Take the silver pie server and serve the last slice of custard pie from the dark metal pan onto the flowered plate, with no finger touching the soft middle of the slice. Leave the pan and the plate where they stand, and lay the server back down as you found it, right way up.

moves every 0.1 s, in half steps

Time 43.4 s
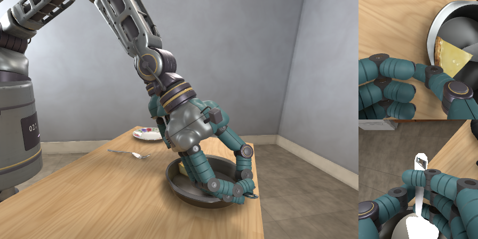C515 R537571356558577472421543456000t500483732i537487712m500508737r463501727e419418410 L509579428544587478516468407000t500500732i537482673m500482673r463482673e397426481

R493500510 L498496504
R494498513506498501500
R493500515
R492498512504500502500
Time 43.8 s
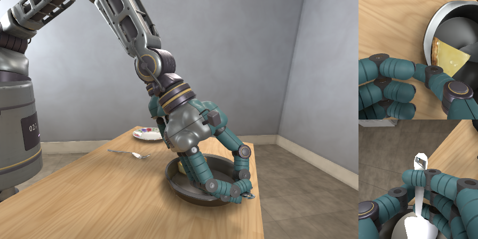C515 R536572358557578475421544457000t500483732i537487712m500508737r463501727e418418407 L509580428544587478516468407000t500500732i537482673m500482673r463482673e397426481

R493498516504500502500
R493496515
R496496509
R496496505
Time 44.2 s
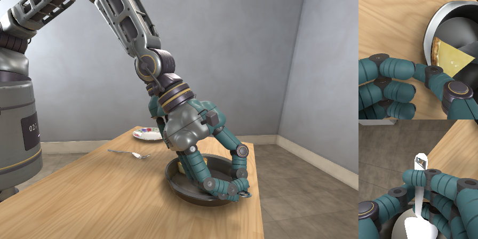C515 R535573360557578475421544457000t500483732i537487713m500508737r463501727e418417408 L509579428544587478516468407000t500500732i537482673m500482673r463482673e397426481

hold
R497494501
hold
hold
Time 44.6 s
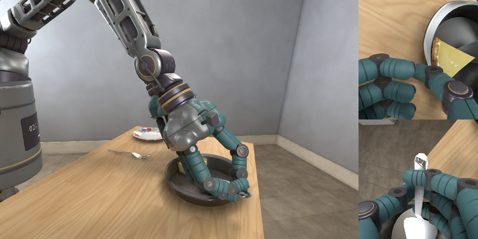C515 R535573360557578476421544457000t500483732i537487713m500508737r463501727e418417407 L510580428544587478516468407000t500500732i537482673m500482673r463482673e397426481

L497494501
R497492503 L495492502
hold
hold
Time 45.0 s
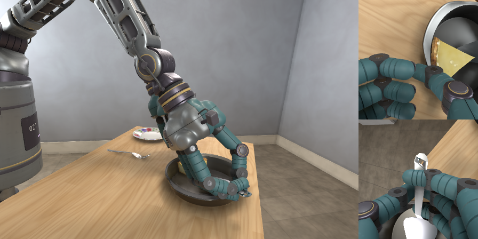C515 R535572360557578476421544457000t500483732i537487713m500508737r463501727e418417407 L509579428544587478516468407000t500500732i537482673m500482673r463482673e396426481

L497498501
hold
R497492501
R497486503499500502500
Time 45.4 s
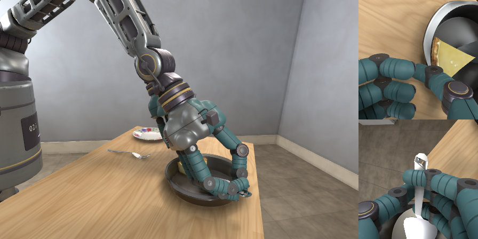C515 R535572360557578475421544457000t500483732i537488713m500508737r463501726e418417407 L509579428544587478516468407000t500500732i537482673m500482673r463482673e396426481

R496482505
R497482507499502502500
R495484506498502504500
R494488513497502503500
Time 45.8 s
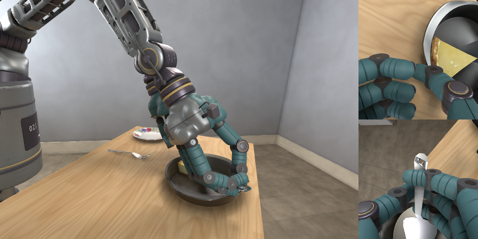C515 R535569361555579474420542457000t500483732i537487713m500508737r463501727e417416412 L509579428544587478516468407000t500500732i537482673m500482673r463482673e396426481

R490492517
R488494521499502502500
R488492521500502504500
R488494521
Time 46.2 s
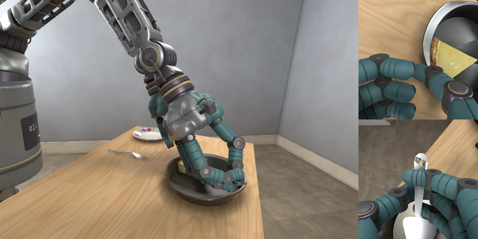C515 R533569365554580472419540457000t500483732i537487713m500508737r463501727e417416419 L509579428544587478516468407000t500500732i537482673m500482673r463482673e396426481

R488494521i500499500r500497498
R488496521501500503500i500498500
R489496519i500498500
R490496522
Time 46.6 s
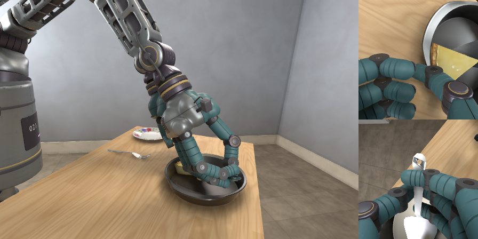C515 R531569369553580472418539458000t500483732i537485712m500508737r463502727e416415423 L509579428544587478516468407000t500500732i537482673m500482673r463482673e396426481

R490496522504500502500i500501501
R491496520i500503502
R491496516
hold
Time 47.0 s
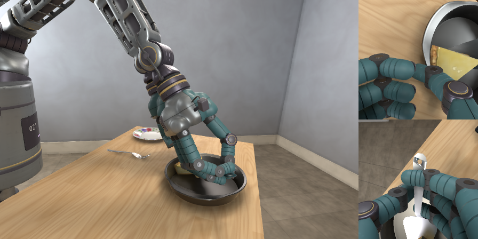C515 R530570372553581473418539458000t500483732i537485712m500508737r463502727e416415426 L509579428544587478516468407000t500500732i537482673m500482673r463482673e396426481

hold
R497494501
hold
R500494500501500503500
R502494496499500506500
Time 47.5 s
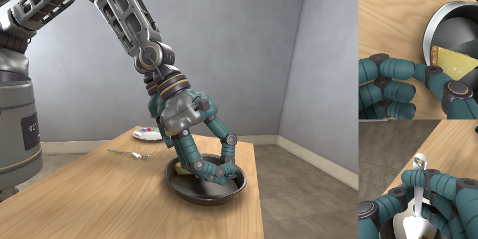C515 R530570372551581473418538458000t500483732i537486712m500508737r463502727e416415426 L509579428544587478516468407000t500500732i537482673m500482673r463482673e396426481

R504494495498500510500
R506496492497500512500e516524509
R507496490497500512500e518526504
R508494488498498510500e517526501 L497496501
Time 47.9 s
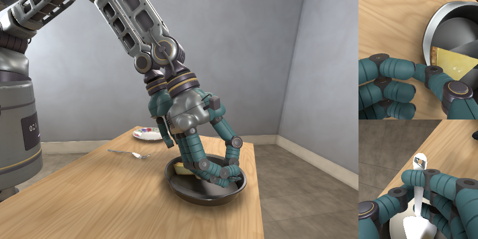C515 R532570370545584470415531457000t500483732i537486712m500508737r463502727e418418430 L509579428544587478516468407000t500500732i537482673m500482673r463482673e396426481

R508496488499496508500
R507496485500494504500
R507496484501492503500
R507496484502490501500
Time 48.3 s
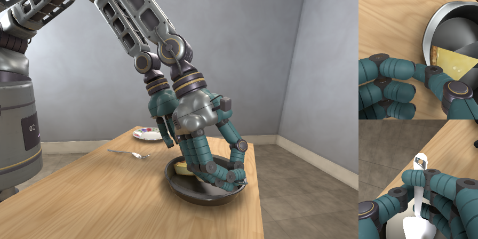C515 R534571366542586472416526452000t500483732i537486713m500508737r463501727e420421427 L509579428544587478516468407000t500500732i537482673m500482673r463482673e396426481

R508496486502490501500
R508494488502492501500
R503494493i500501500
R499494497501498498500
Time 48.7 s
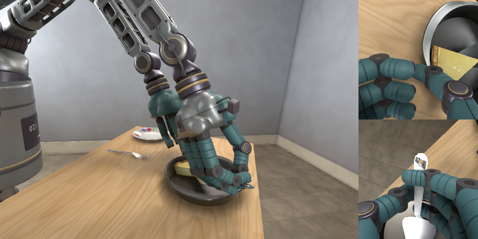C515 R536571364543587474418525449000t500483732i537486712m500508737r463501727e420421420 L509579428544587478516468407000t500500732i537482673m500482673r463482673e396426481

hold
hold
Ri500502501
Ri500502502
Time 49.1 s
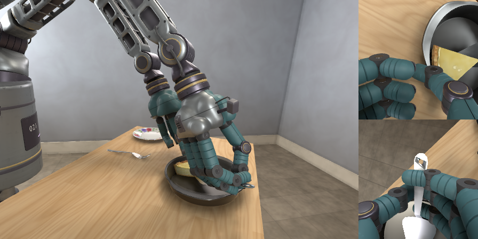C515 R536571364544586474418526448000t500483732i537487712m500508737r463501727e420421420 L509579428544587478516468407000t500500732i537482673m500482673r463482673e396426481

hold
R497496503
hold
R497496503
hold
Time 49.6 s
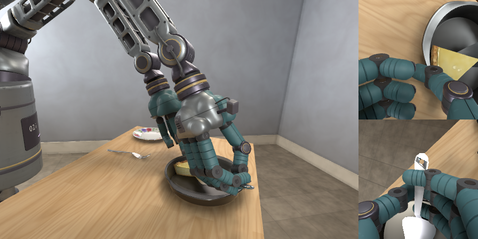C515 R536571364544586474418526448000t500483732i537487713m500508737r463501727e420421420 L509579428544587478516468407000t500500732i537482673m500482673r463482673e396426481

hold
R494494508501498503500
R491492516
R489490519499498502500
R489490519
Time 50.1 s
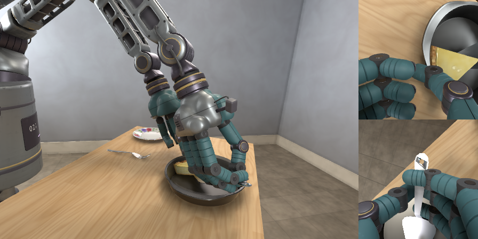C515 R535571366543587474419525447000t500483732i537487713m500508737r463501727e419420421 L509579428544587478516468407000t500500732i537482673m500482673r463482673e396426481

R489492519499500502500
R489494519
R489494519501500503500i500499499
R489494519r500497498
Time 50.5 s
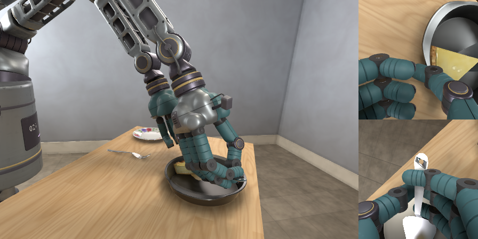C515 R533570370543587474419524447000t500483732i537487713m500508737r463502727e419419425 L509579428544587478516468407000t500500732i537482673m500482673r463482673e396426481

R488494521
R489494519i500501501
R492494512i500503502
Ri500504503r500497498
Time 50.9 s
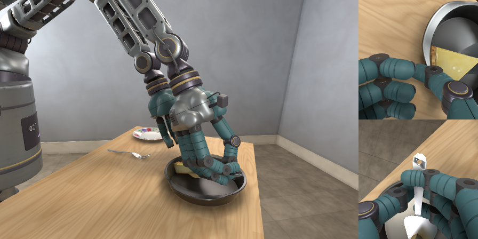C515 R532570373543587474419524447000t500483732i537485711m500508737r463502727e418418428 L509579428544587478516468407000t500500732i537482673m500482673r463482673e396426481

hold
hold
hold
L489494524
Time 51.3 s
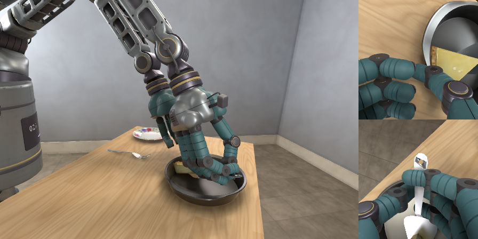C515 R532570373542587474419523447000t500483732i537487712m500508737r463503728e418418428 L509579428544587478516468407000t500500732i537482673m500482673r463482673e396426481

L483490547
R497496503505500502500 L479482561
R497496501510498502500 L482472560
R499498497514498502500 L488456547e495476550
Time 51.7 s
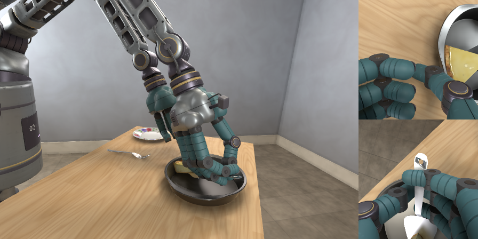C515 R532571373541588476418524447000t500483732i537487712m500508737r463503728e418418425 L506576439545587478516468407000t500500732i537482673m500482673r463482673e395420489

R497496497514498502500 L494442532e491474540
R498496499514498504500 L499440522e488478526
R497494501514500504500 L499452517501498503500e493486516
R497498503511500505500 L497472512e500498509
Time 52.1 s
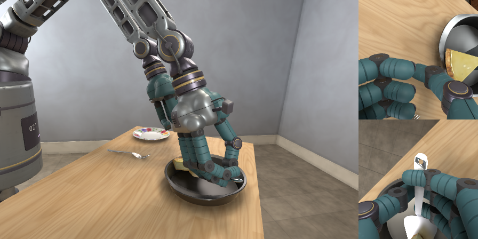C515 R532572373539590483418526449000t500483732i537487712m500508737r463503728e418417415 L505565445544587478516468407000t500500732i537482673m500482673r463482673e391413496

R497496501512500503500 Le505506502
R497498503513498506500
R497496497513498506500
R497494501514500504500 L497496501
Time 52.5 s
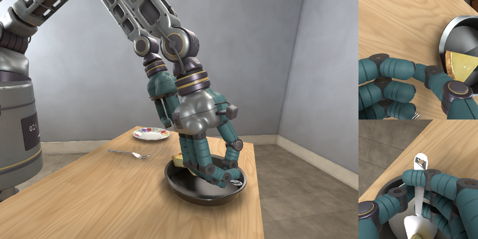C515 R532572373537592489418527450000t500483732i537487712m500508737r463504728e418418408 L506564445544587478517468407000t500500732i537482673m500482673r463482673e391413496

R496492500512500503500
R498490499511500505500
R497488501513500506500
R496484498513500506500
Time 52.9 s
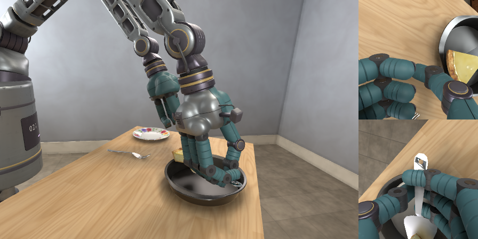C515 R532572373533594496416527453000t500483732i537487712m500508737r463504728e418419402 L506564445544587478517468407000t500500732i537482673m500482673r463482673e391413496

R498478499514500504500 L497496501
R498476499512500503500
R498478499509500504500
hold
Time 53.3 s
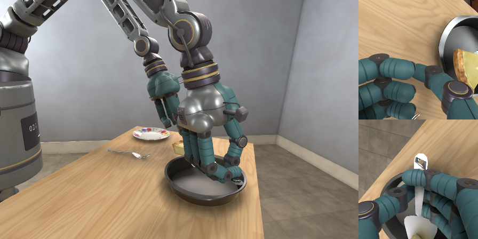C515 R532568373530595503415528455000t500483732i537487712m500508737r463504728e417419397 L506564445544587478517468407000t500500732i537482673m500482673r463482673e391413497

hold
hold
hold
hold
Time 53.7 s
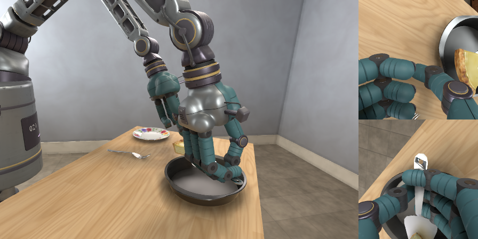C515 R532568373530595503415528455000t500483732i537487712m500508737r463504728e418419397 L506564445544587478517468407000t500500732i537482673m500482673r463482673e391413497

hold
hold
R497492501
hold
hold
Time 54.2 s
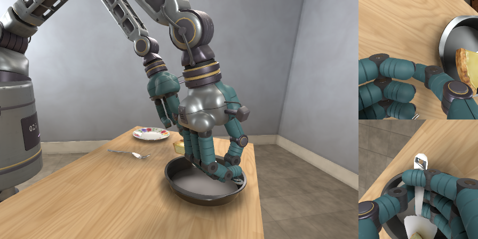C515 R532568373530595503415528455000t500483732i537487712m500508737r463504728e417419397 L506564445544587478517468407000t500500732i537482673m500482673r463482673e391413496

hold
R493494506 L495496506
R485494524 L478494534
R476492544502498501500 L458490564500498500500
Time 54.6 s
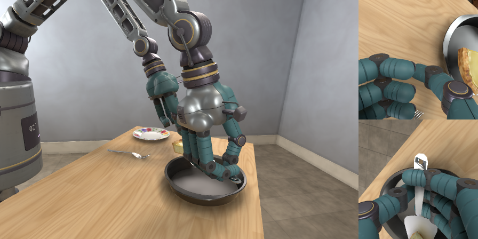C515 R531569376530595504416528455000t500483732i537487712m500508737r463504728e417418397 L503564449544587479517469406000t500500732i537482673m500482673r463482673e390411498

R468490562e493486515 L445486587
R465490568e492484518 L440486594498498499500
R464492569504498502500e493486525 L440488594499496502500
R465496568e494488528 L441490592
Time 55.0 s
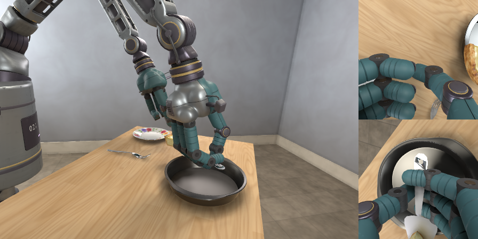C515 R523568390531595504416529454000t500483732i537487712m500508737r463504728e413412403 L491562469546587479519468407000t500500732i537482673m500482673r463482673e383403511

R466494566e494488528 L444490591501498503500
R465494568e494488528 L443490593501496503500
R464492569 L442490595
R464492569503498503500 L440490594501498503500
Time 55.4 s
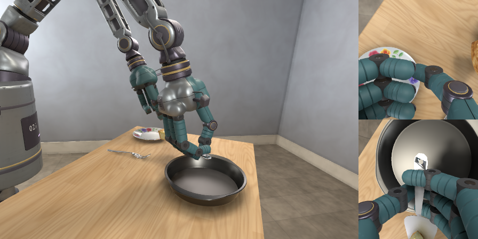C515 R517567404531595504416529454000t500483732i537487712m500508737r463504728e410407410 L479560489546587480521468408000t500500732i537482673m500482673r463482673e375396526

R465494568 L439490596501498503500
R465494568503498503500 L442490595499496502500
R465494568 L442490595499496502500
R465492568 L442490595
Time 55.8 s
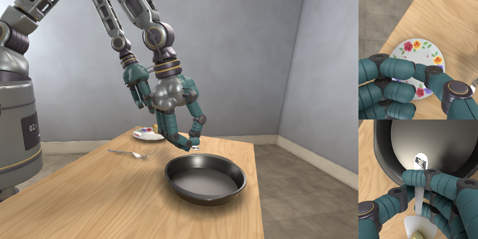C515 R510567417530595505417529453000t500483732i537487712m500508737r463504728e406403418 L468559506547586481523468408000t500500732i537482673m500482673r463482673e365392542

R465494568504498502500 L442490595501498503500
R464494569 L442490595501496503500
R465494568 L441490592
R465494568503498503500 L442490590499498502500
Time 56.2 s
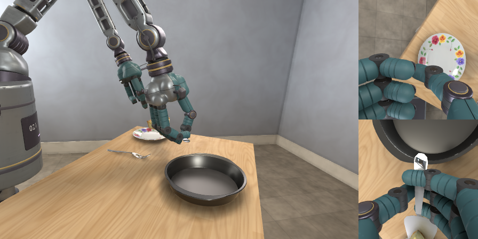C515 R503567431530595506417529452000t500483732i537487712m500508737r463504728e402400426 L456557527547587483525468409000t500500732i537482673m500482673r463482673e352390557

R464494565 L449492584499498502500
R467496564 L457492571499498502500
R468500562 L476494539
R470504557 L491496511
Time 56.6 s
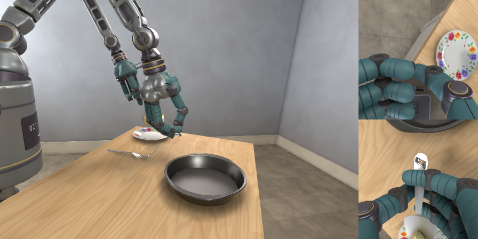C515 R495567447529595506417529452000t500483732i537487712m500508737r463504728e399398436 L447556542547587483526468409000t500500732i537482673m500482673r463482673e341390569

R474510548504498502500
R477514542e505510513
R479514532e508512510
R482512525502500501500e510512511
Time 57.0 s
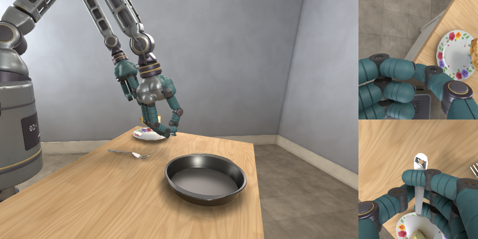C515 R491571456529595506417529452000t500483732i537487712m500508737r463504728e397399442 L447556541546587483527468409000t500500732i537482673m500482673r463482673e341391569

R490506513e511510500
hold
hold
hold
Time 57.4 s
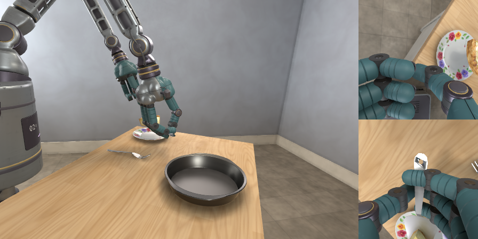C515 R491572457529595506417529452000t500483732i537487712m500508737r463504728e397399444 L447556541546587483527468409000t500500732i537482673m500482673r463482673e341390568

hold
hold
R499496497 L499498497
hold
R497496497
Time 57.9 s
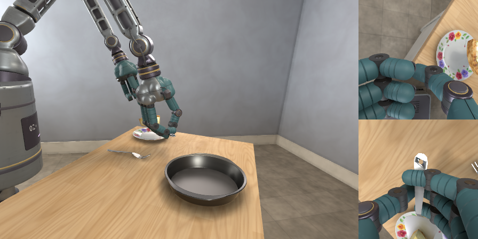C515 R491572457529595506417529451000t500483732i537487712m500508737r463504728e398399443 L447556541546587483527468409000t500500732i537482673m500482673r463482673e341390568

L499496497
hold
hold
R500508500498500499500
